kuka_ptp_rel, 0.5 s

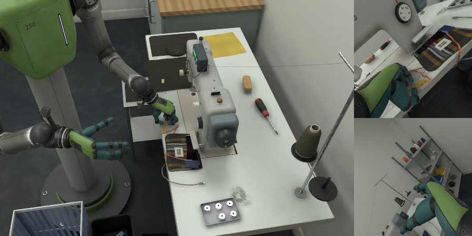R joints 8 17 -6 121 43 -39 70, 558 -114 342, 39 92 -4, 92 -39 3, 96, tips 15 -12 123, 21 106 124, 4 106 125, -13 107 122, -28 104 102. L joints -5 12 -15 112 -16 -76 54, 453 228 0, 5 -6 -100, -83 -56 -1, 8, tips 18 -30 107, 18 -63 108, 6 -43 74, -10 -40 66, -21 -39 60. Camera 1101 -517 1127, -42 53 -74, 78 63 1

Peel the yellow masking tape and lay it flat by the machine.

L: PTP_REL {A1 -0.56, A2 -0.10, A3 -0.19, A4 0.17, A5 -0.40, A6 0.27, A7 0.30}
L: GRIP(7.4)
L: SET_thumb({thumb_x -0.2, thumb_y -1.0, thumb_z -1.1})
